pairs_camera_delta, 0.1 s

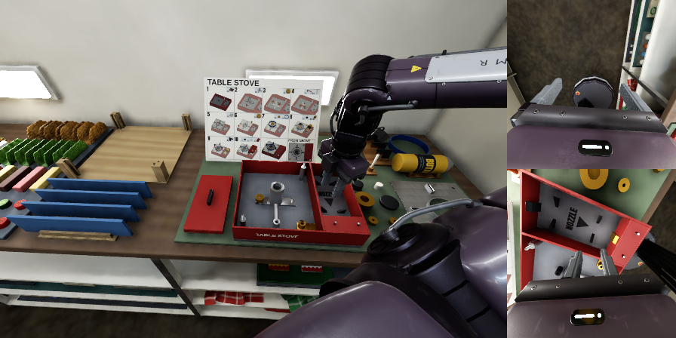R 205 47 543, 0 73 68, 38 63 -68, 34. L -538 344 179, 0 73 68, 16 -67 72, 110. Base. Head -36 43. Camera 537, 0 -73 -68

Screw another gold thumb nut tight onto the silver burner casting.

R: position x=+3 y=+0 z=-1 rotation rx=+0.0 ry=-0.4 rz=+0.4 | L: position x=+4 y=-1 z=-2 rotation rx=+0.1 ry=-0.1 rz=+0.1 | base forward=-32 left=-9 turn_left=-3.0
